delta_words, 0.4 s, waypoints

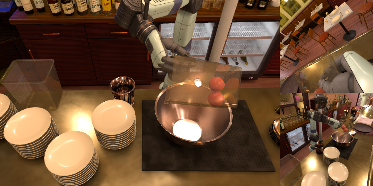R 134 375 464, 94 30 -16, -24 24 -94, 0, tips 20 44 123, 21 56 126, 4 50 123, -11 45 119, -27 51 109. Camera 675, -1 73 68, 100 2 0

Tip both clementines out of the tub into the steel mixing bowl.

R right 6 down 21 near 9 ccw 2 tipright 12 open 1t490530482i498475487m501492495r500498499l500500500
